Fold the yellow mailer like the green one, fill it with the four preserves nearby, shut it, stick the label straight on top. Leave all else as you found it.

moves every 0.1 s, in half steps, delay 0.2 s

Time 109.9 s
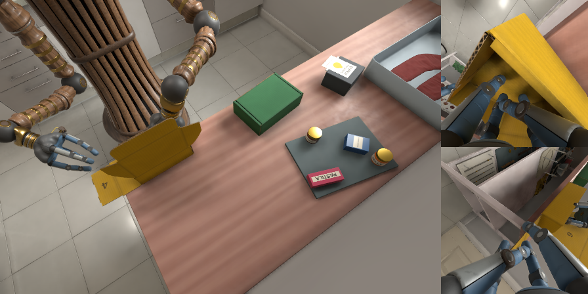C562 R351695346583554485547419465000t500528660i532505689m499537690r468503689e295703449 L428693352462589475574545549000t500471659i533494689m499464690r468494689e472650470

R540428485486474506500m500499500 Lr500510500
R548432485488476504500e415466394 Lt500499500i497505499
R556434483488476502500 Lt500498499m500502500r501511500
R559436479486476504500 Lt500499500i497505500
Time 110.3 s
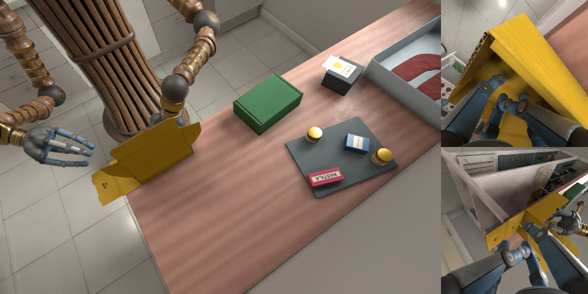C562 R360679343581558496557419484000t500529660i532505689m499537690r468503689e275698427 L428693352462589475574545549000t500472660i534493689m499465690r468494689e472650470

R565438476488476504500t500501499 Lt500498498i494505499r500512500
R569440472490480502500 Li493506499m500502500
R575442468492488500500 Lt500499499i495506500
R581448462 Lt500499499r500513501
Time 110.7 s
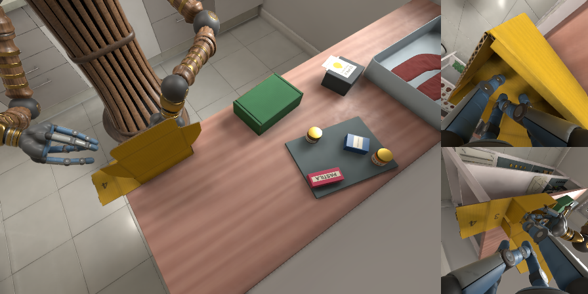C562 R374666338578562506562421502000t500529660i532505689m499538691r468503689e267685400 L428693352462589475574545549000t500471660i533494689m499463690r468495689e472650470

R577458456e524448423
R561476457 Li497506500m500504499
R543490457 Li498506500r498514500
R529496459m500497500 Li500506500
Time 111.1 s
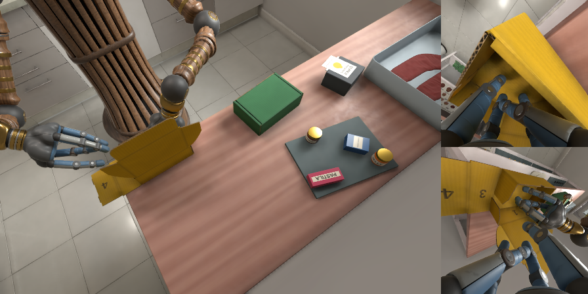C562 R389657331578562507562422505000t500529660i532505689m499538691r468503689e271675385 L428693352462589475574546549000t500472660i532494690m499463691r469495690e472650470

R521498463 L496520502i499506500r494514501
R519500470m500495499r500501500 Li497506499m500502500r497514500
R517500472t500502499r500501500 Li499505500r497514500
R513500474t500501499m500496499 Li500505500
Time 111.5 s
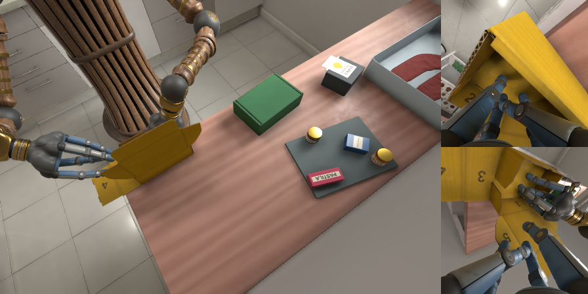C562 R396656322578562506561421505000t500528660i532505689m499538691r468503689e276669377 L428693352462589474574546549000t500472660i531495690m499463690r469496690e472650470

R504502488500500500500m500496499 Li500505500m500505499
R484504520t500499500 Li501505500
R465508535t500501499 Li500505499
R454512521500496496500t500500499r498500501 Li501505499r496514501
